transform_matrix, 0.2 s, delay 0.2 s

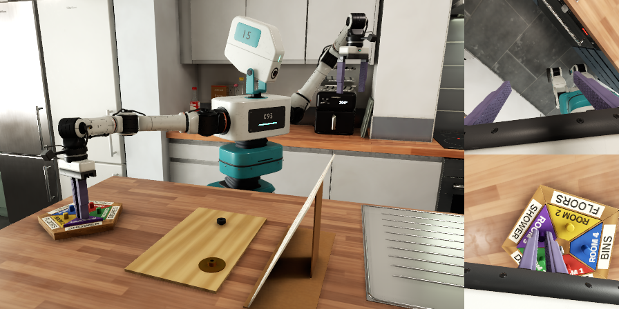R 191 -772 44, 9 -2 -100, -96 -25 -9, 14. L 363 250 376, 0 0 -100, 0 -100 0, 128. Base. Camera 1263 -991 488, -78 57 -25, 59 81 0
right matrix: 0.252 -0.963 0.094 0.191 -0.967 -0.255 -0.016 -0.772 0.039 -0.087 -0.995 0.044; gripper: 0.014
left matrix: 1.000 0.001 0.001 0.363 0.001 -1.000 -0.001 0.250 0.001 0.001 -1.000 0.376; gripper: 0.128
base: 0.000 0.000 0.000

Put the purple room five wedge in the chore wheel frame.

right matrix: 0.255 -0.967 0.007 0.194 -0.967 -0.255 -0.005 -0.772 0.006 -0.006 -1.000 0.039; gripper: 0.000
left matrix: 1.000 0.001 0.001 0.363 0.001 -1.000 0.000 0.250 0.001 0.000 -1.000 0.376
